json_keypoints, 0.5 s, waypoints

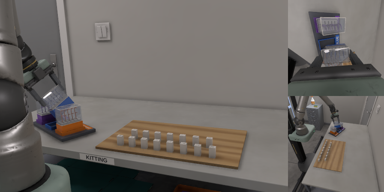R 446 235 133, 39 -30 -87, 83 -30 47, 78. Base. Camera -342 -499 359, 88 41 -23, 41 -91 -5
{"arm": {"points": [399.1, 271.0, 237.2, 405.2, 249.7, 109.6, 486.2, 220.6, 155.6]}, "base": [0.0, 0.0, 0.000]}

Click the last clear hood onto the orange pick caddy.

{"arm": {"points": [429.2, 230.3, 242.1, 409.7, 246.2, 115.8, 493.8, 209.1, 132.8]}, "base": [0.0, 0.1, 0.000]}
